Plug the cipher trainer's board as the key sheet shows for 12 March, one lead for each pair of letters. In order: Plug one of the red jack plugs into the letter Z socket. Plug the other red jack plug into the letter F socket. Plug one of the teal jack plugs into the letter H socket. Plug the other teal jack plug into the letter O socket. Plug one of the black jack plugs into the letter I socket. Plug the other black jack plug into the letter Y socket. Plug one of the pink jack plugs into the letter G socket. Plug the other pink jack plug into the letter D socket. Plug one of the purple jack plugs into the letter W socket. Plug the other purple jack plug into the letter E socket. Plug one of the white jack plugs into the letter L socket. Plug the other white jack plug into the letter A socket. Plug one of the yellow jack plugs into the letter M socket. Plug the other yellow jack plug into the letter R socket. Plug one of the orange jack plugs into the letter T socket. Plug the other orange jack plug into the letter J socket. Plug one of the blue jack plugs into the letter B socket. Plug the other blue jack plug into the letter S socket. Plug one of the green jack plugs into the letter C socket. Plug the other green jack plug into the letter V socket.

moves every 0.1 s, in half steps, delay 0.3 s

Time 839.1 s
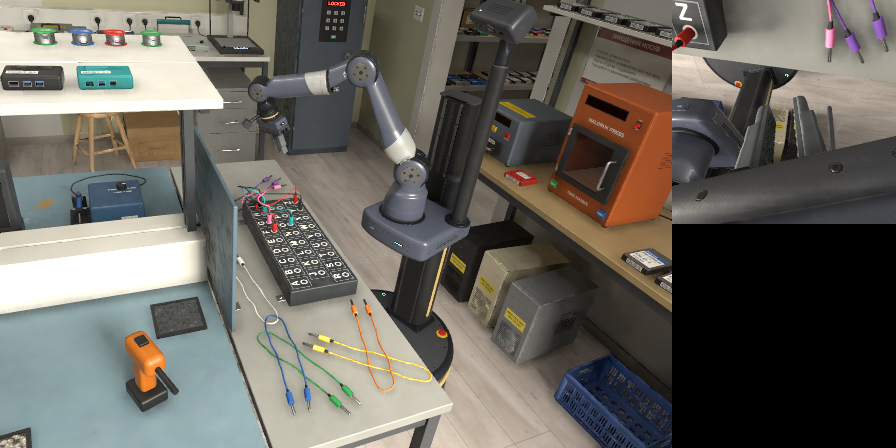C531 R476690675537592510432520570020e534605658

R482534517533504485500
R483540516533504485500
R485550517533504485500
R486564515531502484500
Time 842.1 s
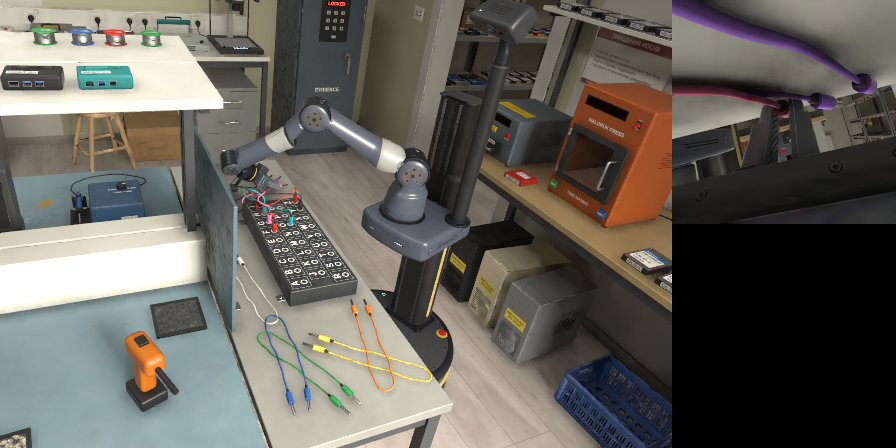C531 R473730688565557550439500579013e502644655

R501422494502500513500
R500408488504500519500
R500402481507502523500
R500402474508502529500
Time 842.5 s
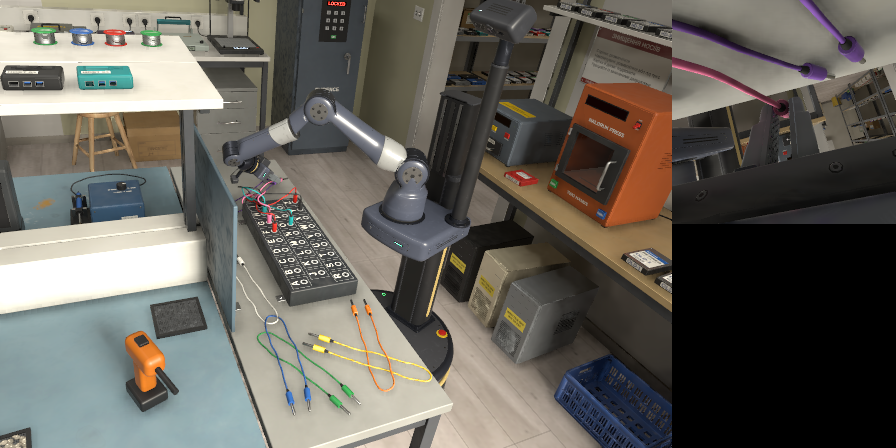C531 R473721688562560551439496579013e505638654

R500404467509502531500
R500416462510504532500
R499428457509504534500
R497440451509504534500
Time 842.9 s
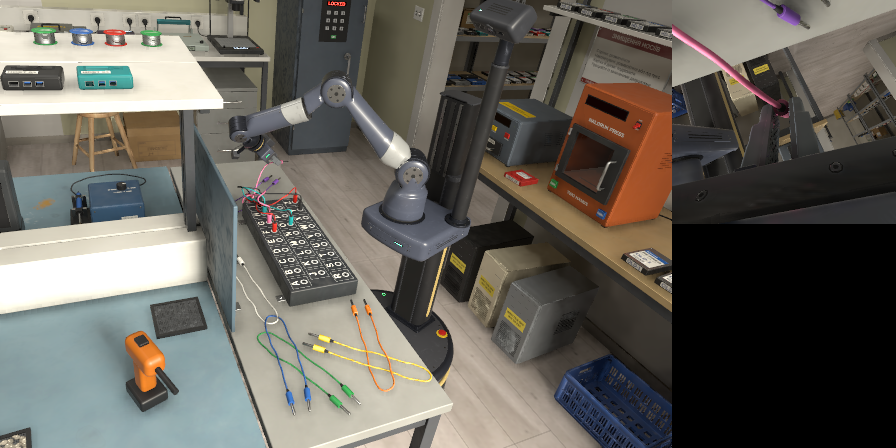C531 R473700683550568554442480579013e516621651

R499448448509506534500
R499458445508506536500
R501464442506508536500
R501470437504508535500
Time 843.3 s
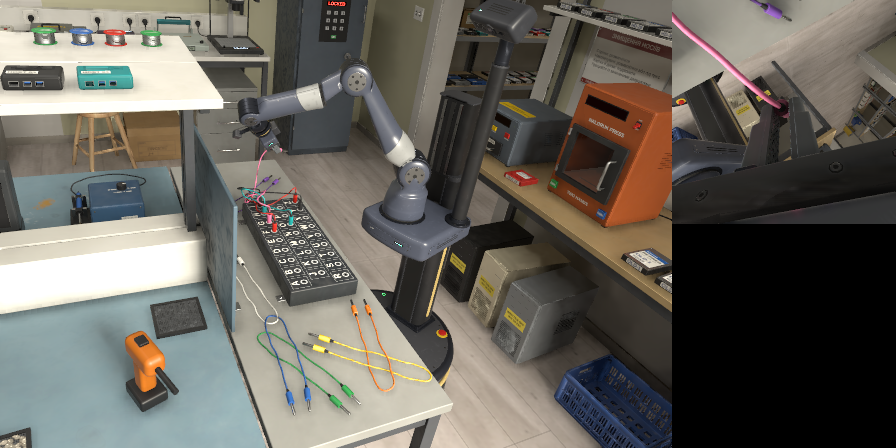C531 R472686673533574558452460578013e529609646

R501478434502508534500
R502484433502508534500
R504488429499508535500
R506492426497508536500
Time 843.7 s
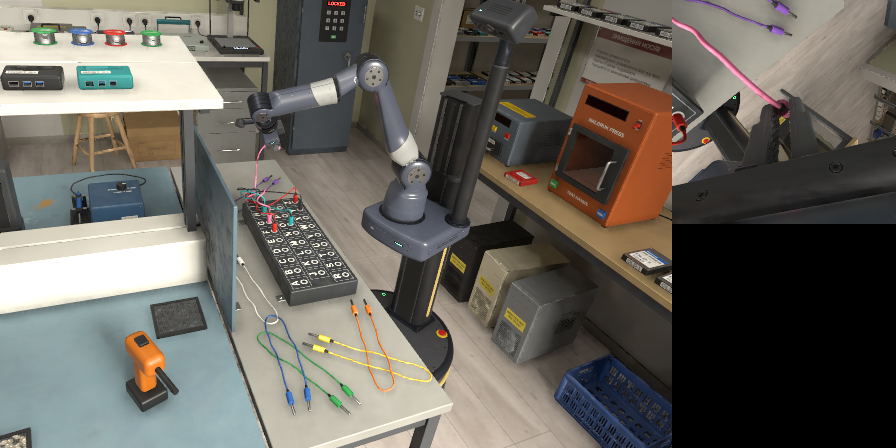C531 R471678660516578561469445578013e539603641

R506496426495510535500
R507498424495510535500
R510500424492510535500
R511502425489510533500
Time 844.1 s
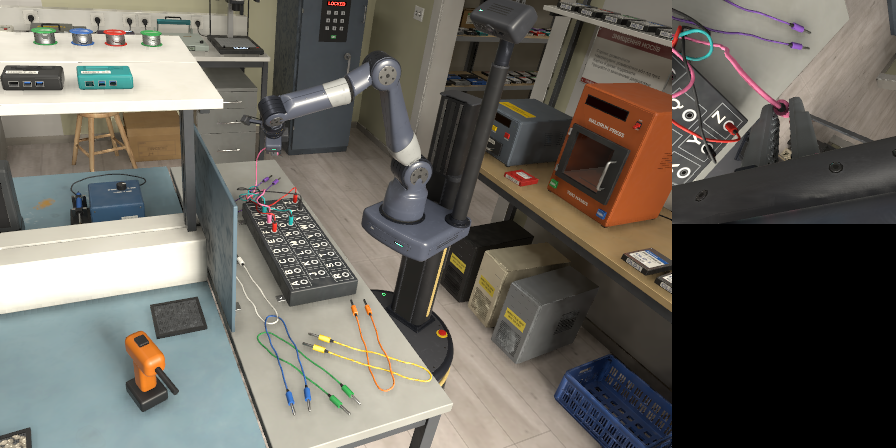C531 R472676645499579561490439579013e546599637

R513502426487510532500
R515500422484512533500
R517500423483512532500
R517502423479512530500
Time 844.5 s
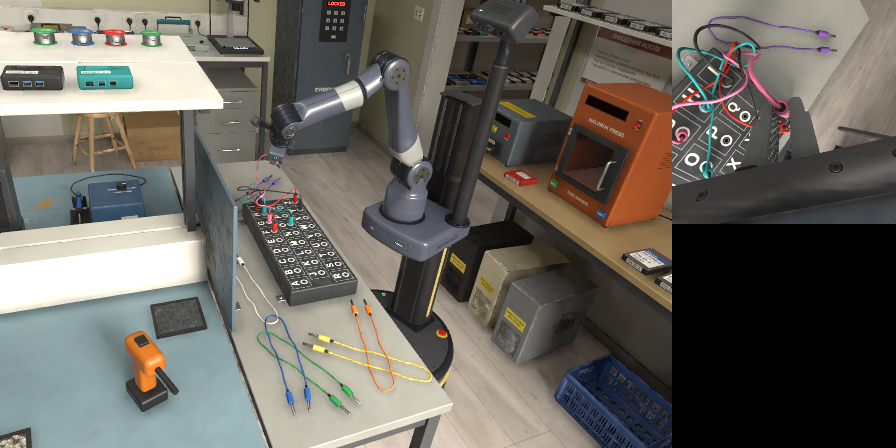C531 R473677628483580558512444582013e552598633

R519502424479510527500
R521504424479512527500
R523508422477512526500
R524514423475512525500
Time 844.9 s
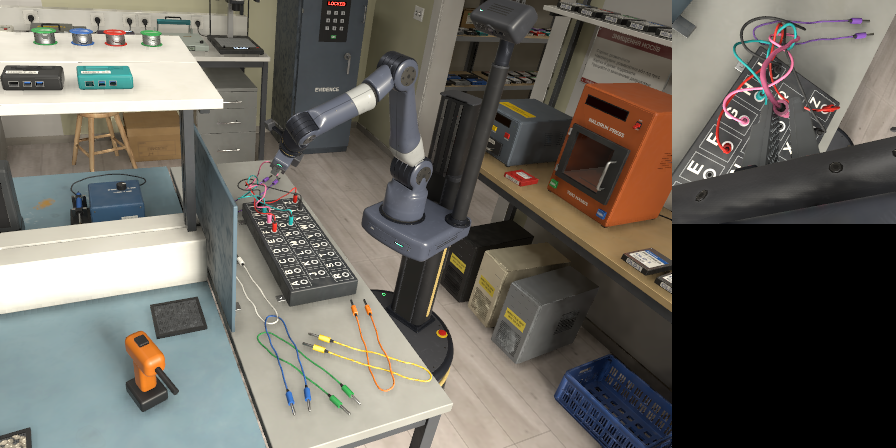C531 R476677611468581550531459586013e557597629

R528518421475514522500
R532528419474516519500
R532538419473516516500
R532554426476514511500
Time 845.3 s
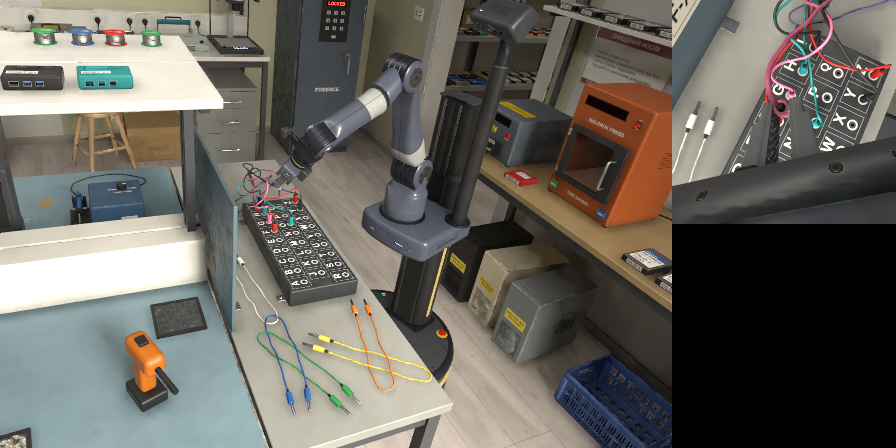C531 R481679593456581540545481587013e560596626

R530568436483512508500
R522574457492510502500
R514572473499506497500
R507558488505502496500
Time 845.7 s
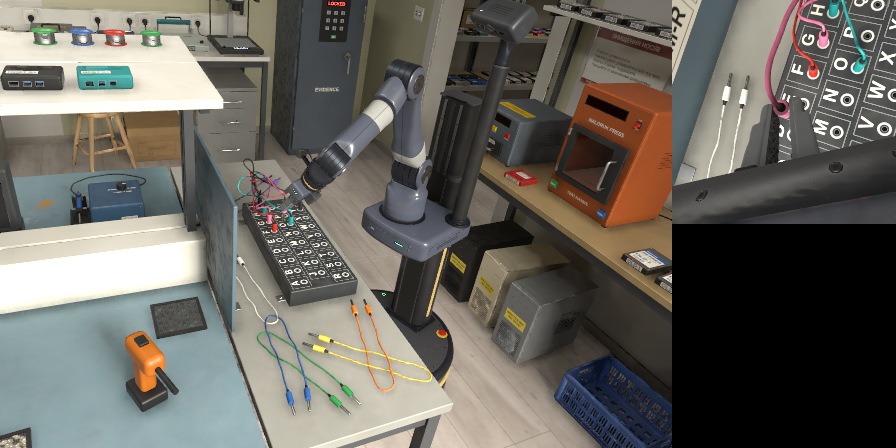C531 R488689576451581531556502583013e561599618

R504540498505500496500
R502520501
hold
hold
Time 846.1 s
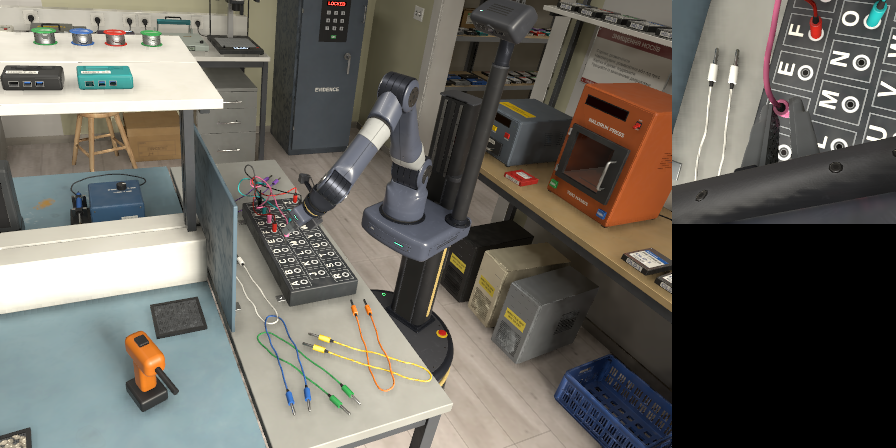C531 R490703571453582533559501581013e557605608

hold
hold
hold
R500498504
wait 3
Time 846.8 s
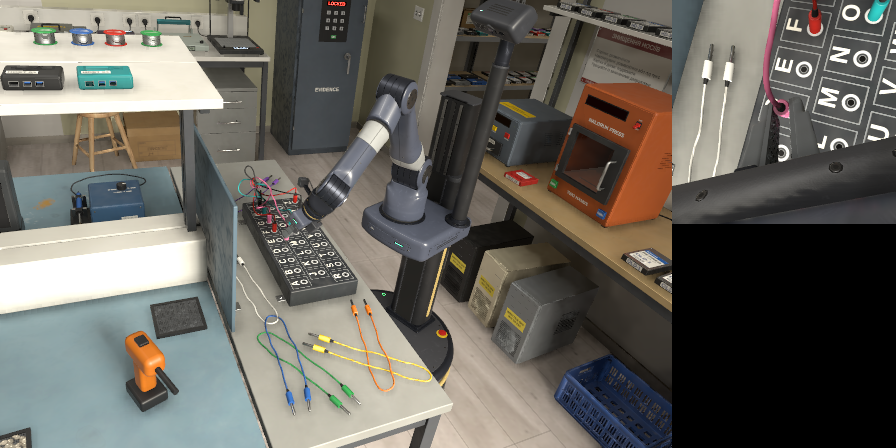C531 R490705571454582534559500581013e556606607

R498500503502500501500
R500504504
R501506503
R501506503499500502500
R501510503
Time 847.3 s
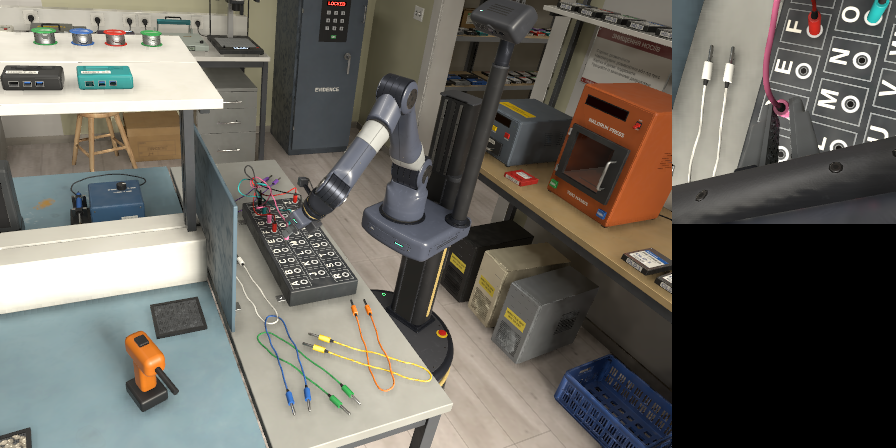C531 R490705571454582534559500581013e556606607

R501514503
R499514502
R499512502
R499508502
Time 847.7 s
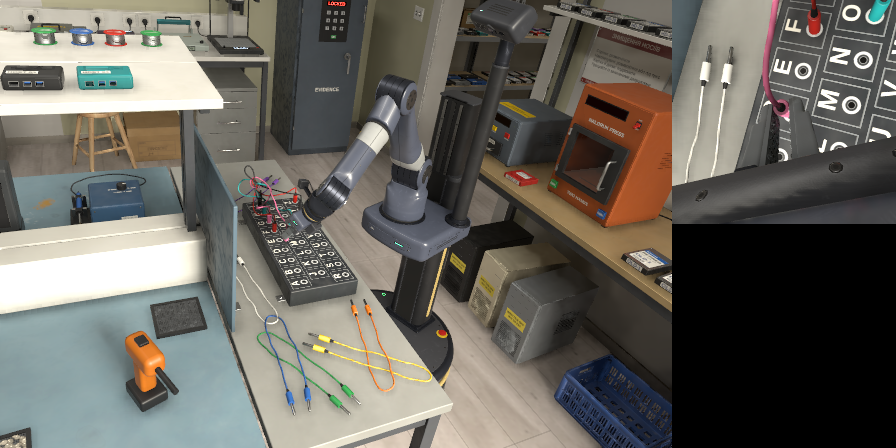C531 R490707571453581534559500581013e556607606

hold
hold
hold
R501508503
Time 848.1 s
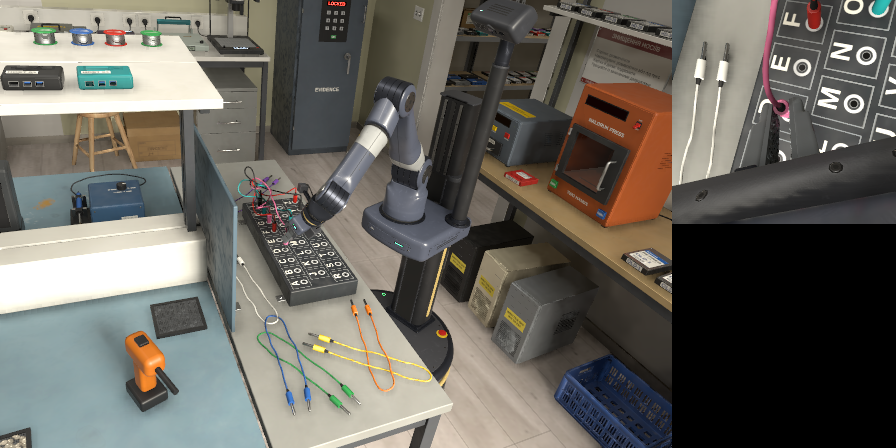C531 R490710571453581534559500581013e555608605

R501518503
R501522503
R501522503
R501524503
R501526503
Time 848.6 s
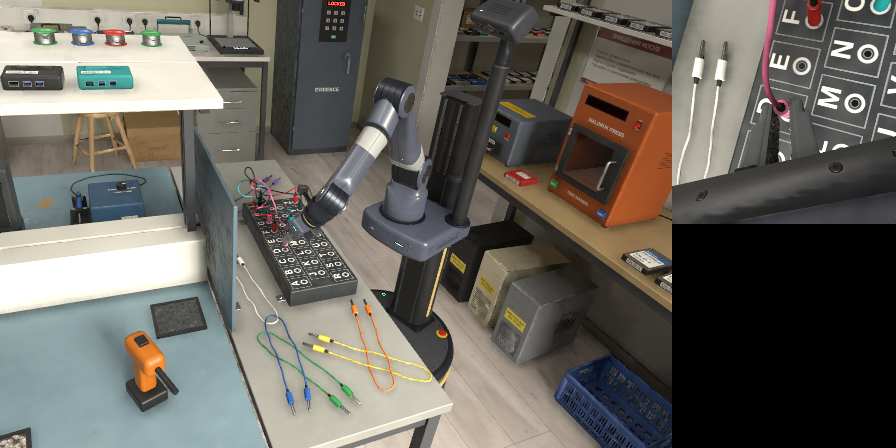C531 R490711571453581534559500581013e554609604

R501522503
R501516503
hold
hold
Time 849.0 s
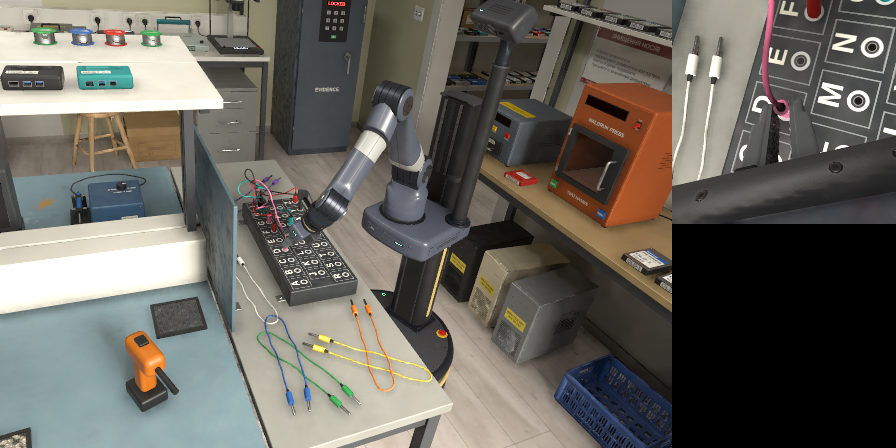C531 R490715571452581535559500581013e553610602

R501508503
R501500503
R501496503
R501492503
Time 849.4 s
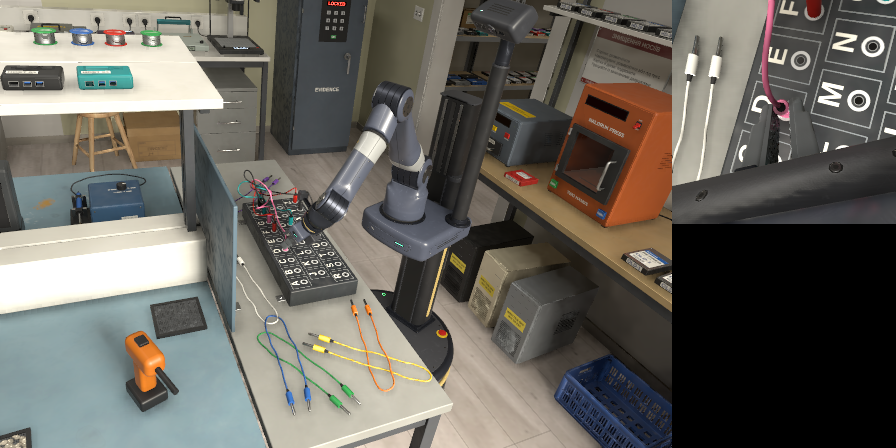C531 R490715571452580535559501581013e553610602

hold
hold
R501492503500500500514
hold
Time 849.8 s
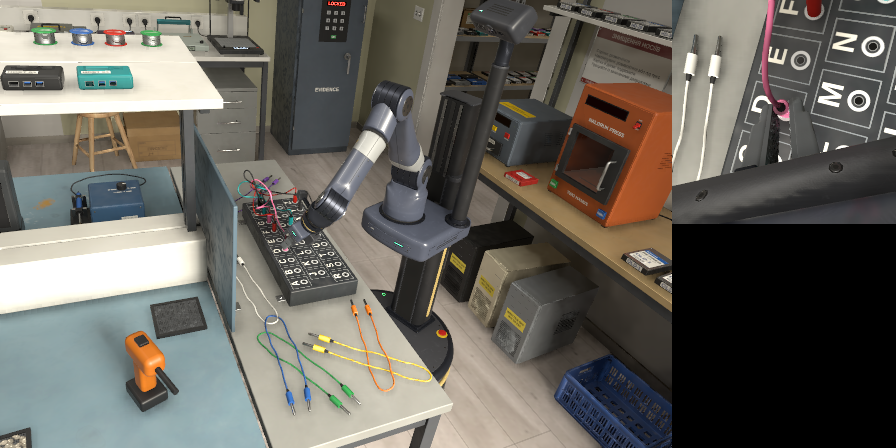C531 R490715571453581534559500581013e553610603

hold
hold
R507494497
R515482491
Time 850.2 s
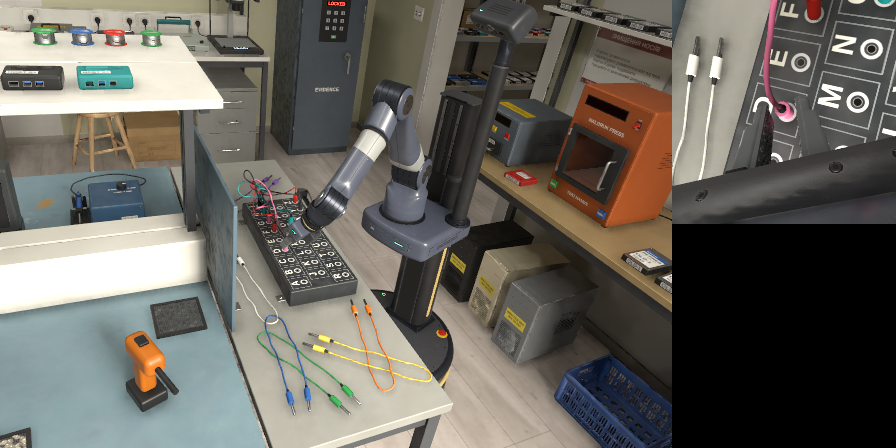C531 R490714571453581534559500581027e553609603

R527464484
R534446479
R539428475500500500503
R542418474
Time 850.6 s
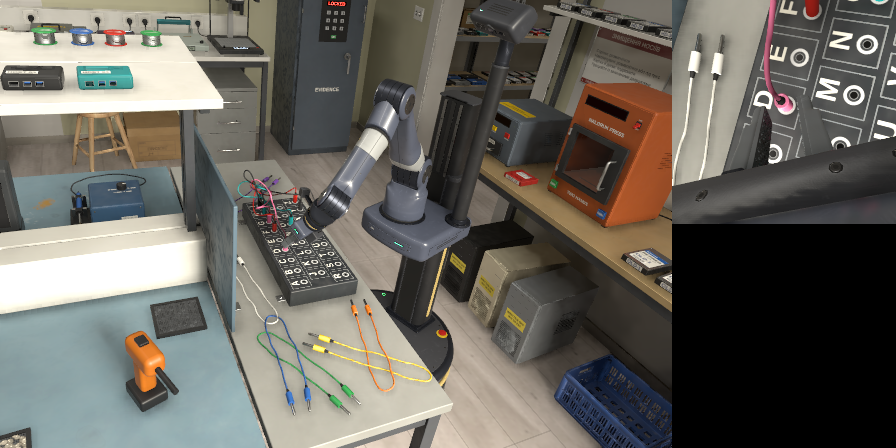C531 R492712570453581534559500581027e555609603

R526420493504496498500
R496434526510488495500
R469454554517482492500
R462472566522480488500
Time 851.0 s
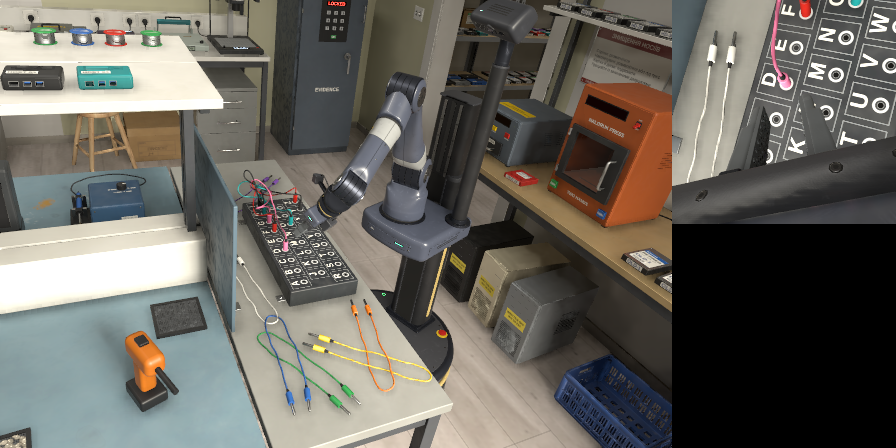C531 R500696564453581534559500581030e562604607

R461484570526480485500
R463490571527480484500
R464494569527480484500
R466494570525480483500
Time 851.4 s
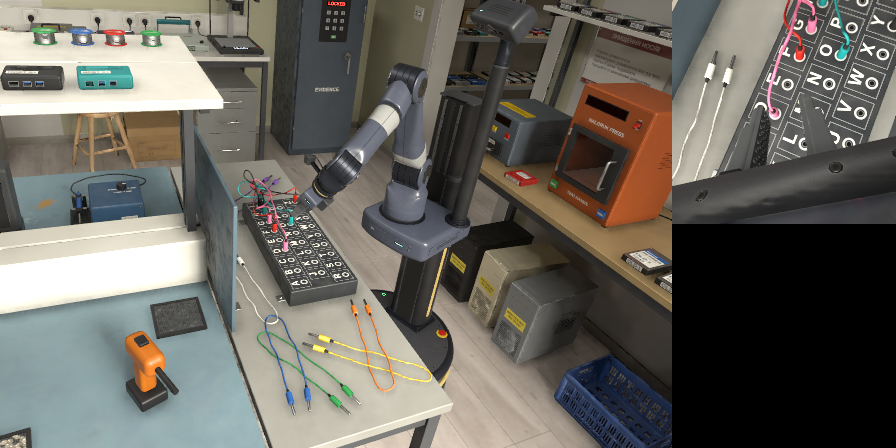C531 R495687575455580539547485587030e563600614

R467494572524482480500
R468494574524482480500
R469496573524484480500
R472498572524484477500
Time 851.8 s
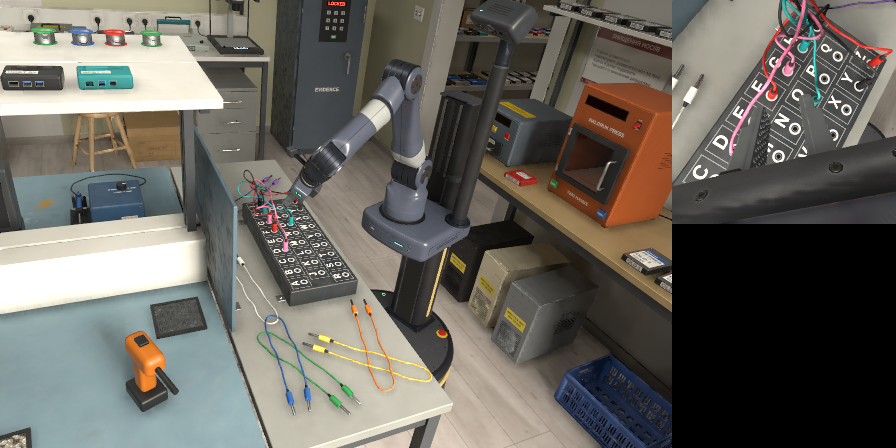C531 R487686590459578547530463588030e560599619

R471498574522484476500
R471498576520484475500
R476498577520484475500
R479498576519484474500
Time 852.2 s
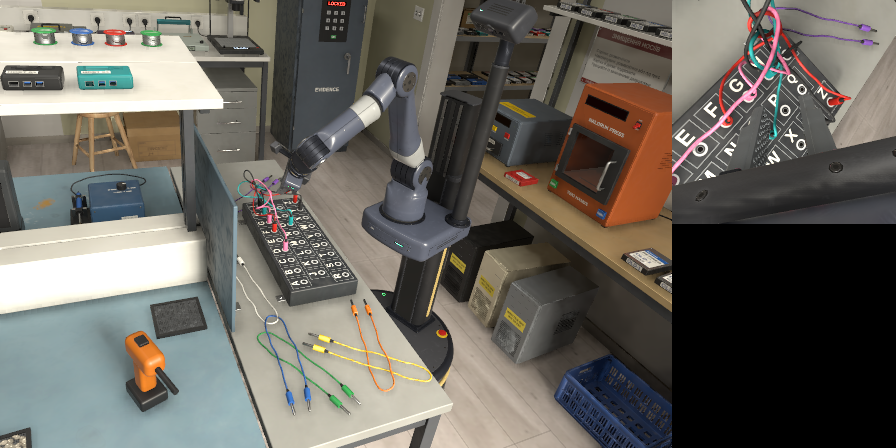C531 R482685604465576555513446583030e556599622

R479498576518486471500
R477496578518486471500
R480496577515486472500
R482496578514486471500
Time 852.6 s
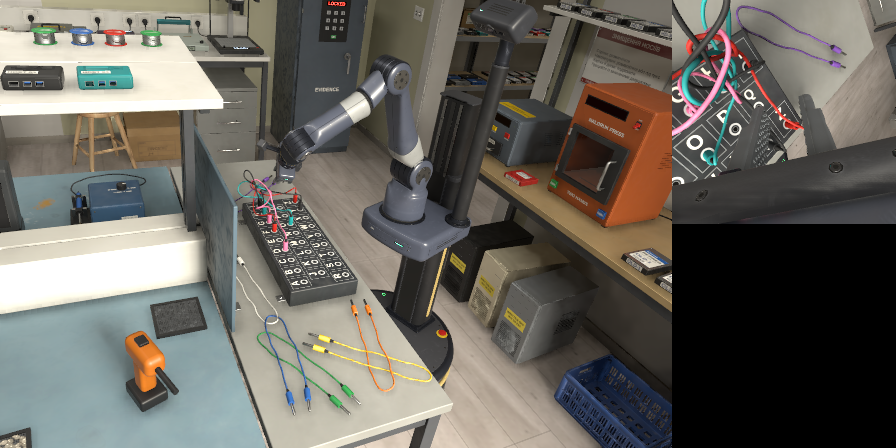C531 R476685623475574562488434574030e552599627

R482498578515486469500
R484500579513486468500
R487504577510488469500
R489504578510488469500
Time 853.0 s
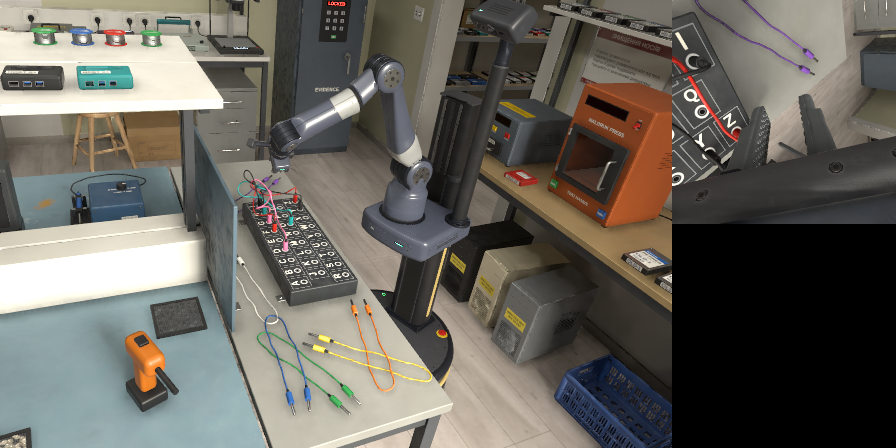C531 R472685639485572568466432564030e548600631

R490506576508488468500
R491510572507488466500
R493516571507488466500
R494520570507490466500
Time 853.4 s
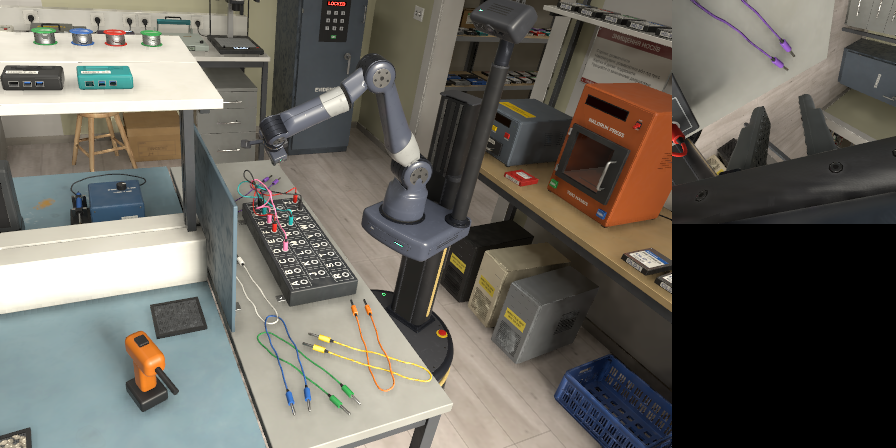C531 R469686656495569572444439555030e542601636

R497524566505490465500
R498530564503490464500
R497538562501490465500
R498546556500492467500
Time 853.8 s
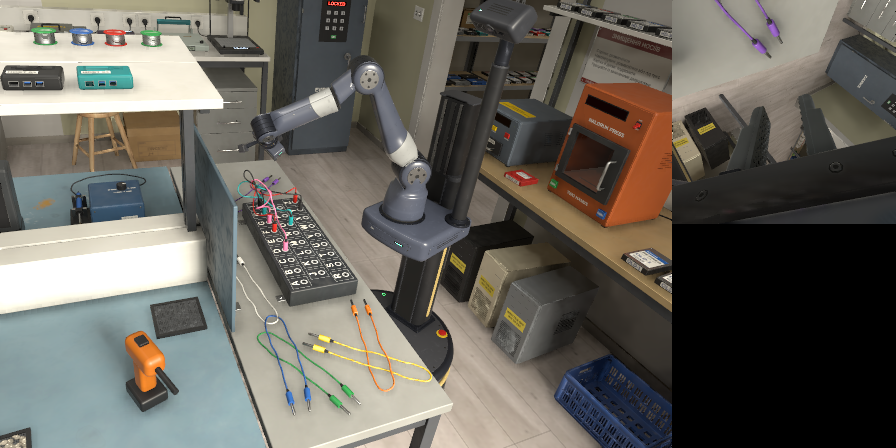C531 R468689670506567574427452549030e536605640

R500558549500494467500
R500572545499494464500
R500580538498494468500
R501578524499496476500
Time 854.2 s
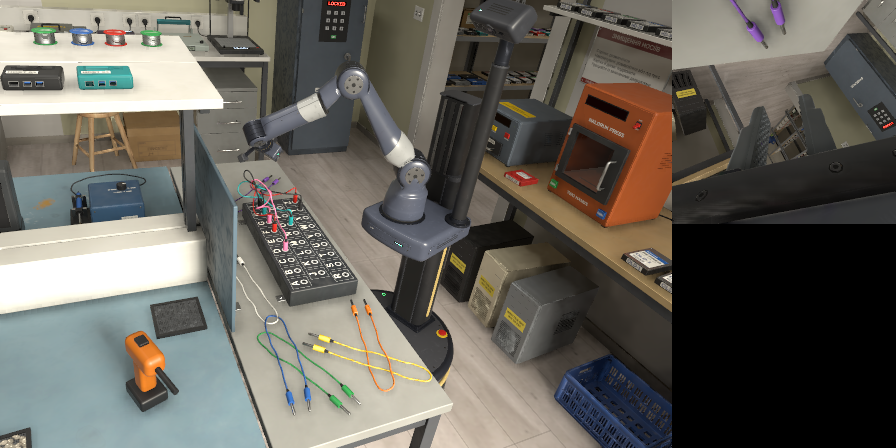C531 R468699684520563575413476543030e526611645

R502564513501498484500
R501548506501498491500
R502530501499500494500
R503512499499500497500
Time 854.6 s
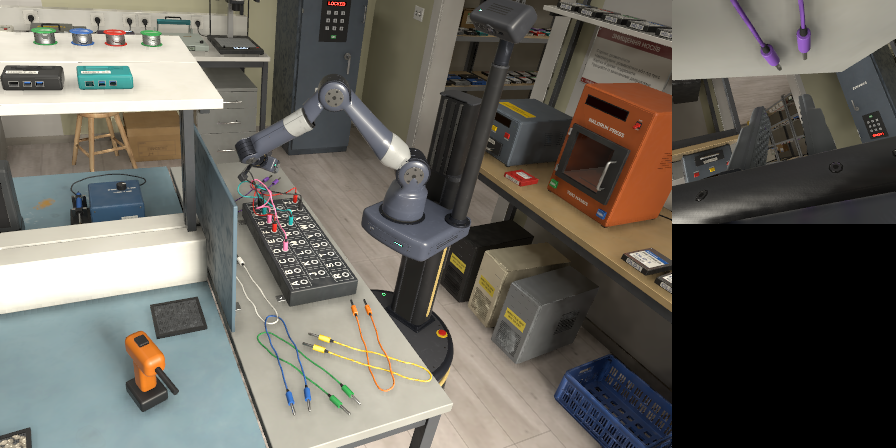C531 R468716691531559575409497540030e514623649

hold
hold
R500498500
R503506507500498500500
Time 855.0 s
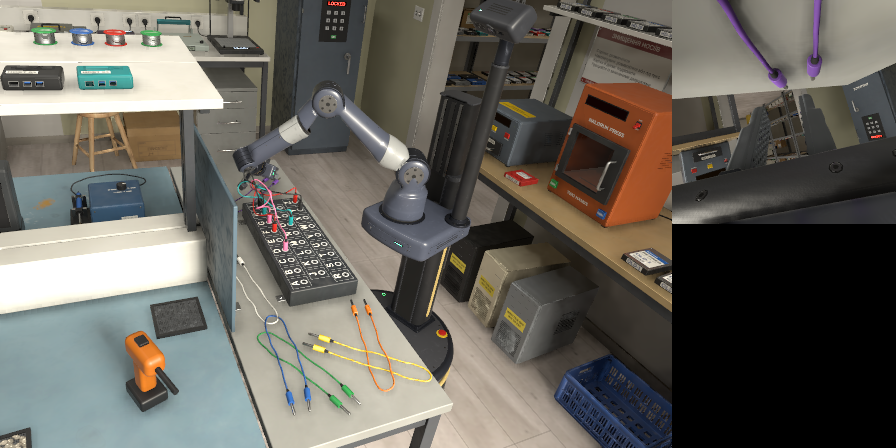C531 R468721692533557575408500540030e510629649

R510522518500494500500
R515532526500492500500
R513532525
R509528520499498502500
R506522513
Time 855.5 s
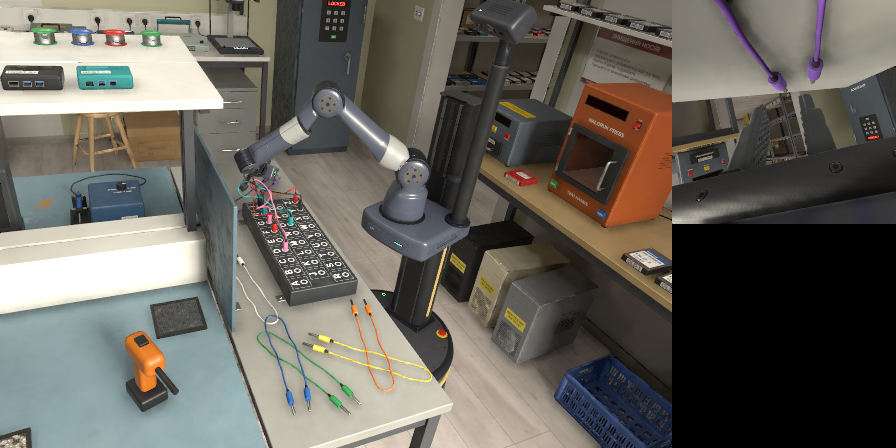C531 R469723693531557576408500538030e510629649

R505512508
R502506504
R502502501
R502502501500500500470
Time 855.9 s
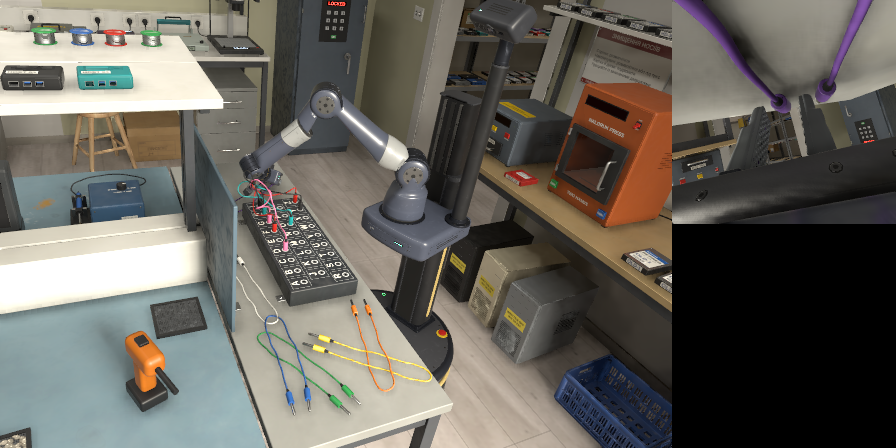C531 R471730698529558576407500536030e509631652

hold
hold
hold
hold
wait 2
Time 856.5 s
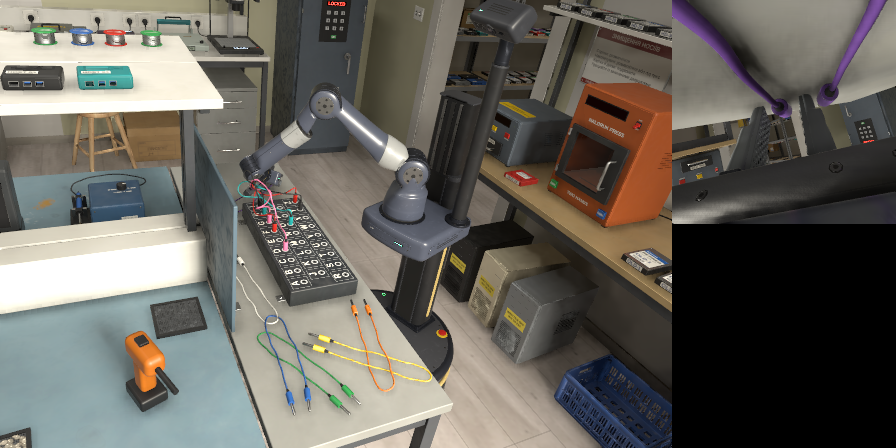C531 R471730698529558576407500536030e508632652

R499502502
R499498502
R500484500500498504500
R500464500500498507500
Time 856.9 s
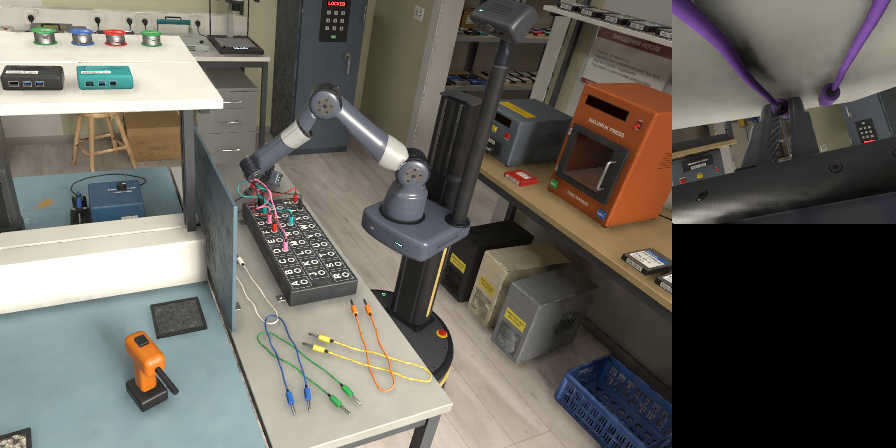C531 R471730698530557576407500536012e508632652

R505440496500500512500
R504422493501502517500
R508408486501502524500
R512402481501502529500
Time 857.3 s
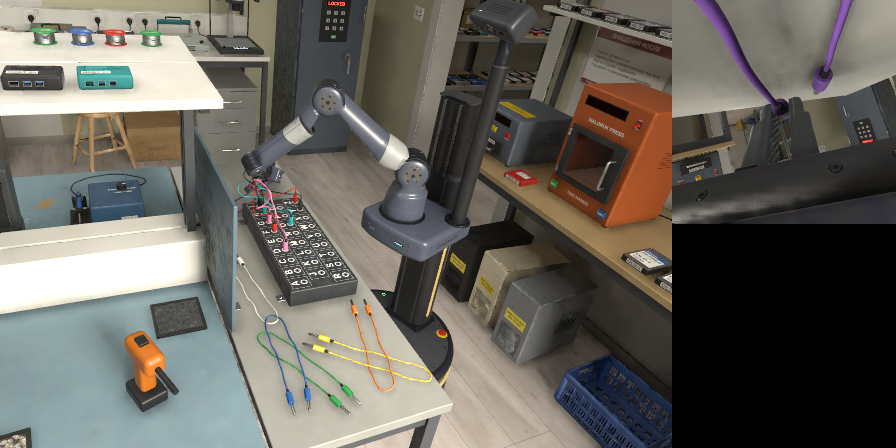C531 R471725698527559577406497535012e511628652

R514406473499502532500
R517420468499504535500
R519432465498504537500
R519442462497504536500
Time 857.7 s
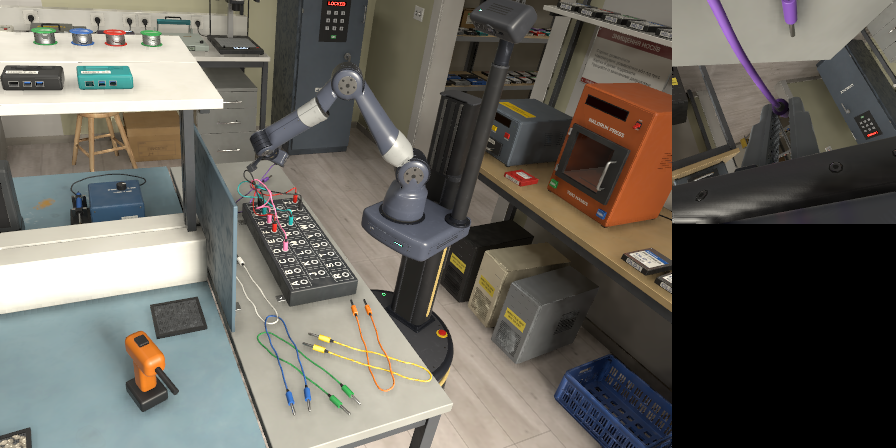C531 R472708695518561577409481536012e523613650

R520454461495504535500
R519464458494504536500
R521470454491504537500
R521476454489504536500
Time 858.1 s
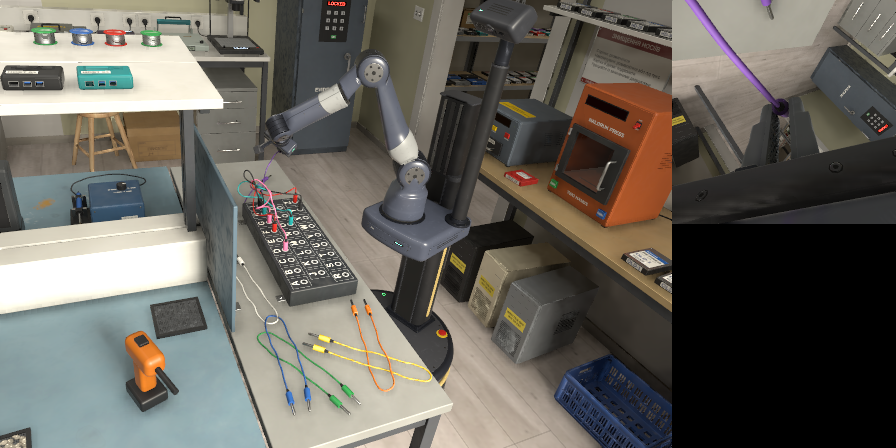C531 R476693688502565576418458538012e540601647

R521482454489504533500
R522486453486504534500
R522490450484504533500
R523494448482504533500
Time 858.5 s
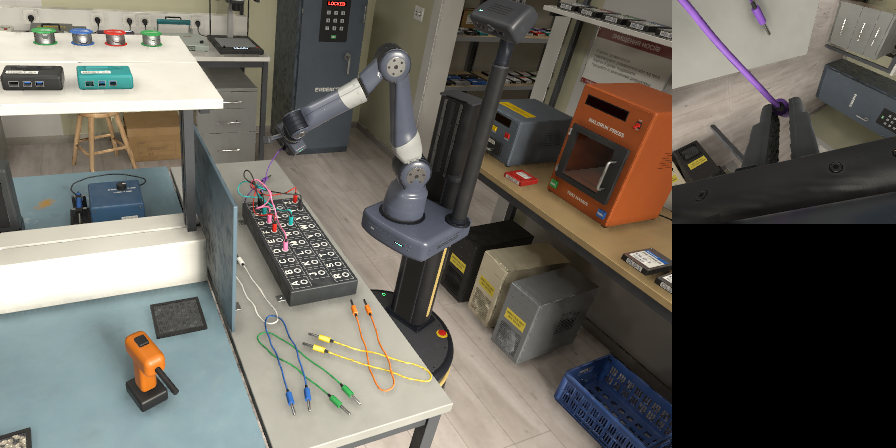C531 R480686677484567572435437544012e554595646

R523498448478504531500
R524498449478506528500
R522500450478506528500
R522502450476504527500
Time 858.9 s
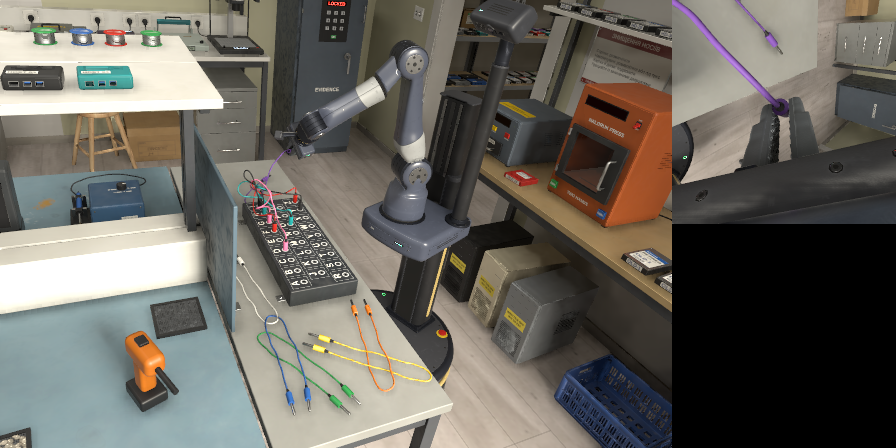C531 R484684667471569567452429552012e566591645

R523502448474504526500
R523500448472504525500
R522502450472504523500
R522502450470506521500
